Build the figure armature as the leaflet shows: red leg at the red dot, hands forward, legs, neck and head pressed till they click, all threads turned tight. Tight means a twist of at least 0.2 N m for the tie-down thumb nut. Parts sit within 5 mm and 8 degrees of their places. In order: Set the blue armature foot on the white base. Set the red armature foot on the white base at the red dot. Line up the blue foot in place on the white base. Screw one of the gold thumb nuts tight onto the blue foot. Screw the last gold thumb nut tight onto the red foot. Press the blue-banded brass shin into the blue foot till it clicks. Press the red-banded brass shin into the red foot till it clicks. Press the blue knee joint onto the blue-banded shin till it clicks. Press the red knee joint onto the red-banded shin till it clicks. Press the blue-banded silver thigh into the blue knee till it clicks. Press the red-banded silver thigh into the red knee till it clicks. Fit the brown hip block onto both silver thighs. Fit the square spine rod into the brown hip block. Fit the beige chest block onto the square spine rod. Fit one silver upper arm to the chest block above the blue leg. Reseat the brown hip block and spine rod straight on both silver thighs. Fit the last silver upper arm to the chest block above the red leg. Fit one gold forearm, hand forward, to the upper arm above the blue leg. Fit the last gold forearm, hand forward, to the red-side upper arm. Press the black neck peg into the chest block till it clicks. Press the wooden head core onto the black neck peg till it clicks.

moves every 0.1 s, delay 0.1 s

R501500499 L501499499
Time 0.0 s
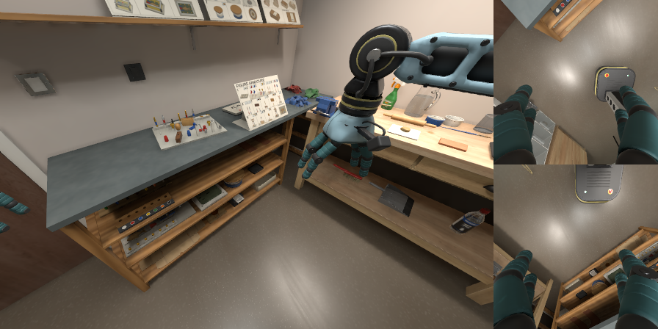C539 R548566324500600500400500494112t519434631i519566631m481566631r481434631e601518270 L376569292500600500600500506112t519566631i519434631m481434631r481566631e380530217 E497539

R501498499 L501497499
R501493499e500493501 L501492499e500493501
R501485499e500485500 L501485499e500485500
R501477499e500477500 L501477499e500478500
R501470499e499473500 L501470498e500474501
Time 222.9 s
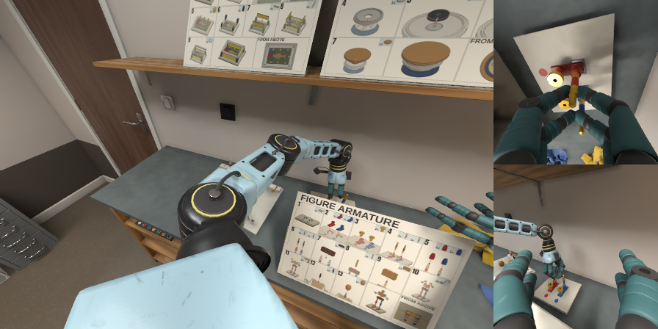C538 R626584312490508599599501510112t519434631i519566631m481566631r481434631e580582201 L596643372520596482552505585004t518508630i519488632m481494627r481505627e520570344 E572538

L498507499t500506500i500495500m500489502r500512502
Lt500519500i500483499m500479503r500521503
Lt500525500i500474497m500476502r500525502
Lt500520501i500481499m500480502
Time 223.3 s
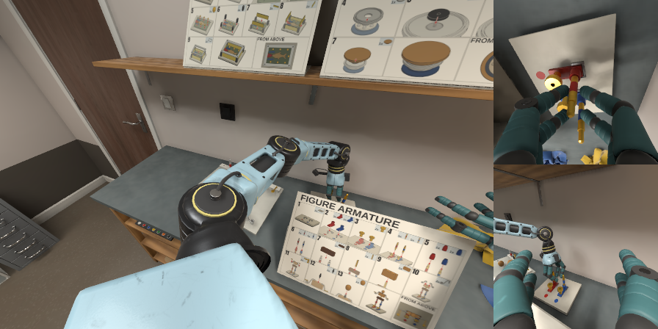C539 R626584312490508599599501510112t519434631i519566631m481566631r481434631e580582200 L595645372521596482552505585017t518516630i519482632m481482629r481517629e520571343 E572538

Lt500510500i500490499
Li500499500m500495500r500505500
L499497498m500499500r500501500
L499490498
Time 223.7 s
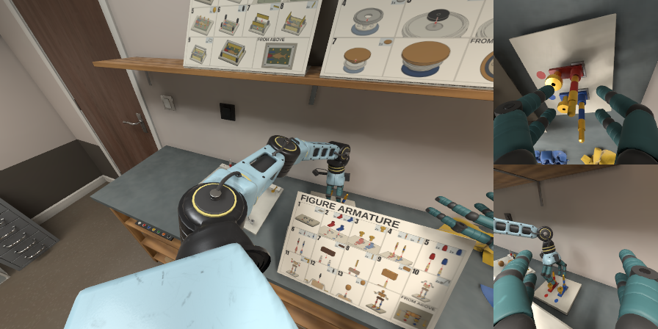C538 R626584312490508599599501510112t519434631i519566631m481566631r481434631e580582200 L595645372521596482552505585055t518535631i519464631m481463631r481537631e520571344 E572538

L497481497500501500500m500501500
L492469497r500499500
L483463498499502500500m500501500
L464468500498505499500m500501500
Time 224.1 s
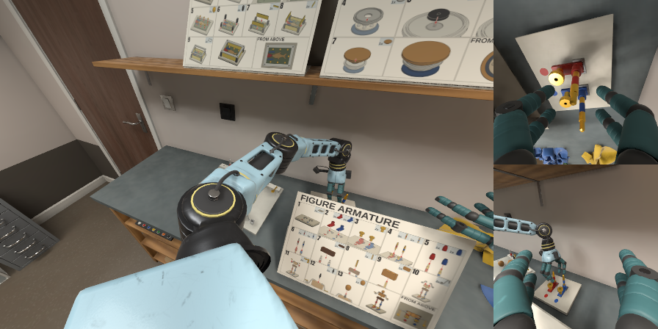C539 R626584312490508599599501510112t519434631i519566631m481566631r481434631e580582200 L595640371521596482553505585054t518535631i519464631m481463631r481537631e517569345 E572538

L445479502497508498500m500501500r500499500
L431488504496510498500m500501500
L425492504496511498500m500501500
L424494503496511498500r500499500
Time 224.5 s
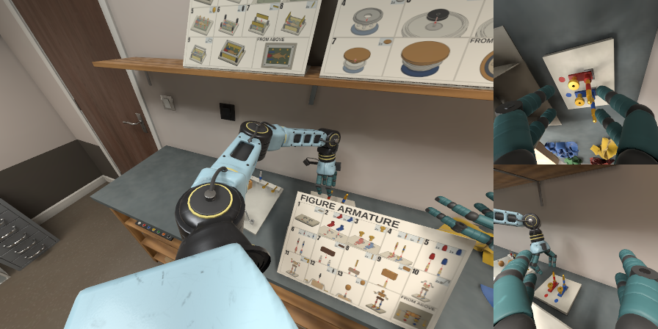C539 R626584312490508599599501510112t519434631i519566631m481566631r481434631e580582200 L580632372521595479559505581054t518535631i519465631m481464631r481536631e499564353 E572538

L424496503496511498500
L423498503496512497500
L423499504495512497500
L423500504495511497500
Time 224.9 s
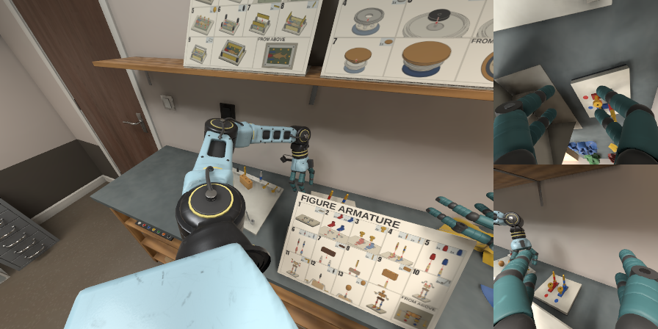C539 R627584312490508599599501510112t519434631i519566631m481566631r481434631e580582200 L554630374521594473569506572054t518535631i519465631m481464631r481535631e476563354 E572538

L423502504496511497500
Re499499502 L423504504496511497500e456498484
L423506504496511497500e461500483
L424509504496511497500e466500484
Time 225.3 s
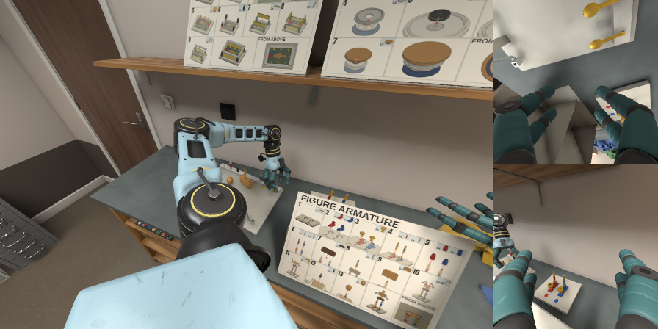C539 R627584312490508599599501510112t519434631i519566631m481566631r481434631e581582200 L528631375521592466578505563054t518535631i519465631m481465631r481535631e458561349 E572538

L424512504496511496500e471499484
L424514504496511496500e476499486
L425515504496510496500e481500488
L428516504497510496500e486502491
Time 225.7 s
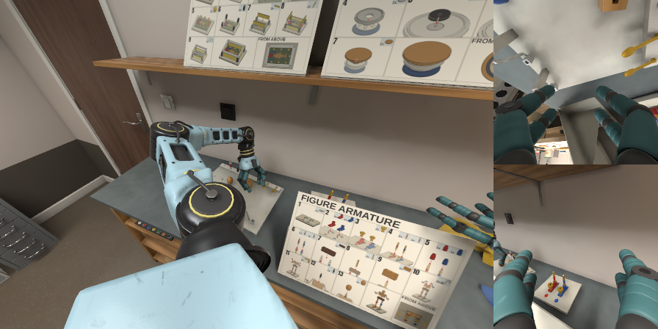C539 R627584312490508599599501510112t519434631i519566631m481566631r481434631e581582201 L503635377521589459585504552054t518535631i519465631m481465631r481535631e446560342 E572538

Re499500502 L432518504497509496500e491505493
L438521503497509496500e497508497
L446523502498508497500
L461523501
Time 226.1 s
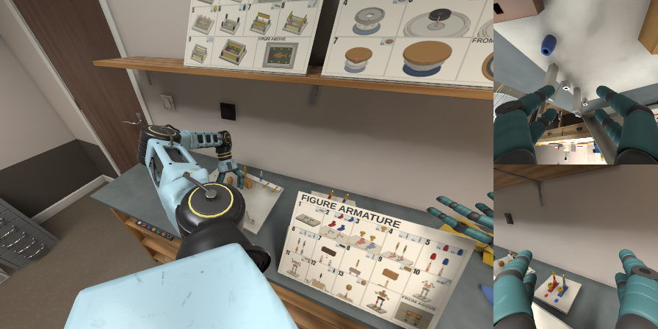C539 R627584312490508599599501510112t519434631i519566631m481566631r481434631e581582201 L480641379521586453591501542054t518535631i519465631m481465631r481535631e442561339 E572538

L475520501500503499500
L488512500
hold
hold
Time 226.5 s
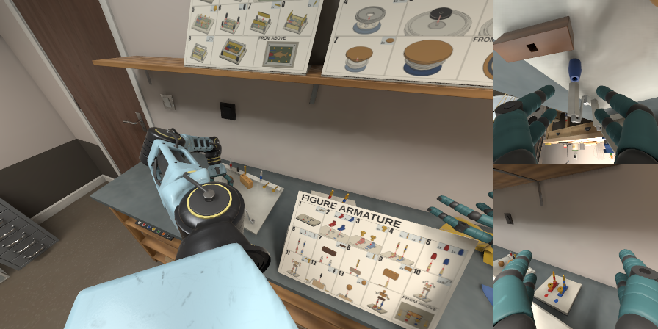C539 R627583312490508599599501510112t519434631i519566631m481566631r481434631e581582201 L469648379521585451593499538054t518535631i519465631m481465631r481535631e443564340 E572538

hold
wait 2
L500500499
hold
L500500499
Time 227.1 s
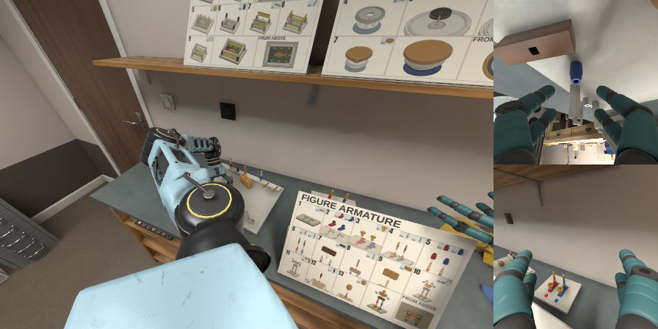C539 R627583312490508599599501510112t519434631i519566631m481566631r481434631e581582201 L469648379520585451593500538054t518535631i519465631m481465631r481535631e443564340 E572538

hold
hold
L500506498t500495500i500505500m500505500r500495500
L500513498
L500519499500501501500t500495500i500505500m500505500r500495500
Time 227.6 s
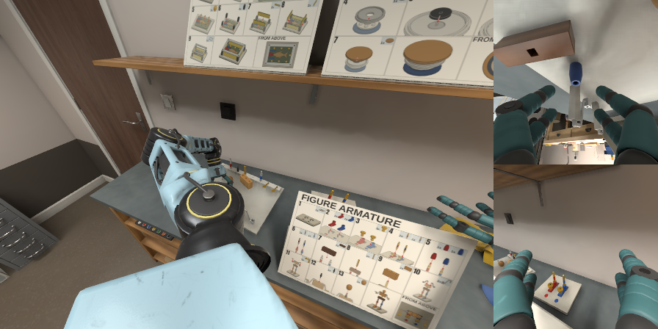C539 R627583312490508599599501510112t519434631i519566631m481566631r481434631e581582201 L469649379520585451593500538051t518533631i519466631m481466631r481534631e444564341 E572538

L499519499t500495500i500505500m500505500r500495500
L499517499500500500500t500495500i500505500m500505500r500495500
L499512499t500495500i500505500m500505500r500495500
L499507499t500495500i500505500m500505500r500495500
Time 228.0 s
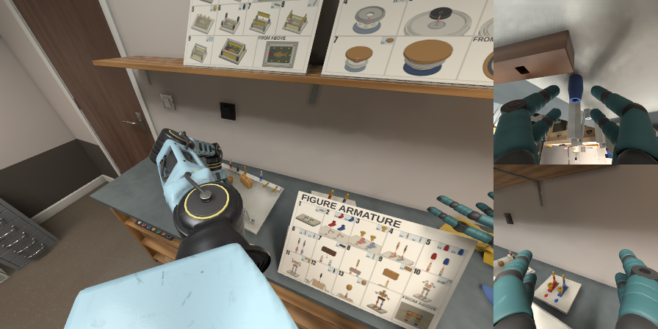C539 R627583312490508599599501510112t519434631i519566631m481566631r481434631e581582200 L469656379520585450593500537039t518527631i519472631m481472631r481528631e447566343 E572538

Lt500495500i500505500m500505500r500495500
Lt500495500i500505500m500505500r500495500
Lt500496500i500505500m500505500r500495500
Lt500495500i500505500m500505500r500496500
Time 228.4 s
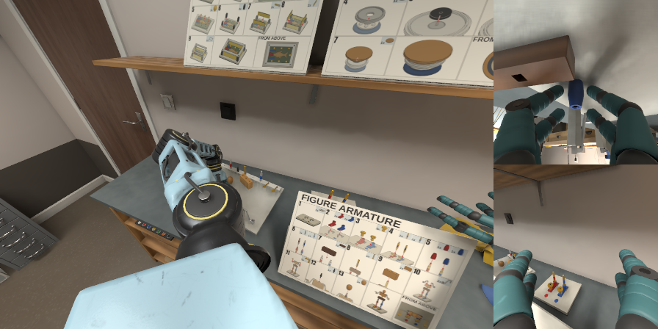C539 R627583312490508599599501510112t519434631i519566631m481566631r481434631e581582201 L469658379520585451593500537028t518521631i519477631m481477631r481523631e449567344 E572538

L500499498t500496500i500505500m500505500r500495500
Lt500496500i500505500m500505500r500496500
Lt500496500i500505500m500505500r500496500
Lt500501500i500499500m500505500r500496500
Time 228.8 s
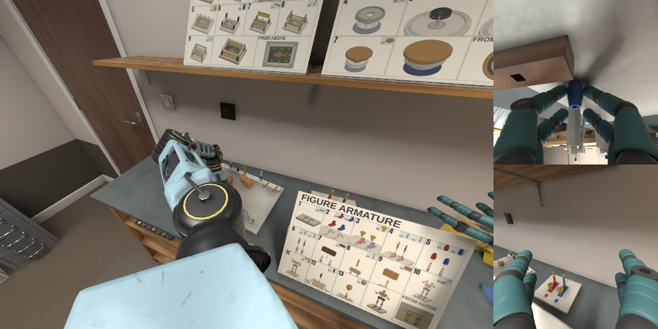C539 R627583312490508599599501510112t519434631i519566631m481566631r481434631e581582201 L469658379520585451593500537019t518517631i519482631m481482631r481518631e449567344 E572538

Lt500501500i500499500m500505500r500496500
Lm500505500r500496500
Lm500505500r500496500
Lm500505500r500496500
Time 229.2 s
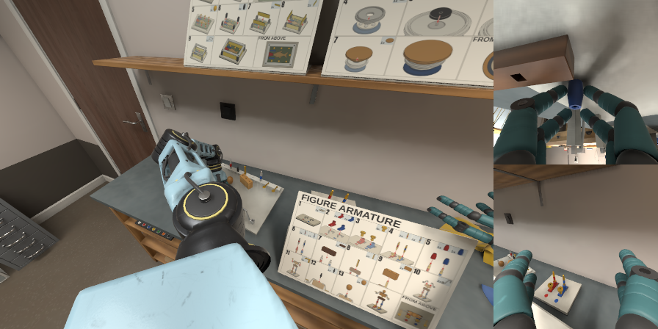C539 R627583312490508599599501510112t519434631i519566631m481566631r481434631e581582201 L469658379520585451593500537020t518518631i519481631m481488631r481514631e449567344 E572538

Lm500505500r500496500
Lm500505500r500496500
Lm500505500r500496500
Lr500496500
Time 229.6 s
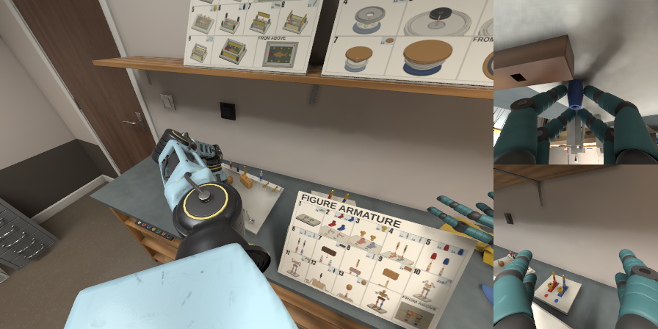C539 R627583312490508599599501510112t519434631i519566631m481566631r481434631e581582201 L469658379520585451593500537020t518518631i519481631m481493631r481509631e449567344 E572538

Lt500495499i500508498m500506497r500494498
L501494499t500495500i500505500m500502500r500495500
L503487499t500497500i500502500r500496500
L513478499500498501500t500492496i500513495m500514493r500486493
L529473500501495501500t500483492i500527486m500527483r500474484
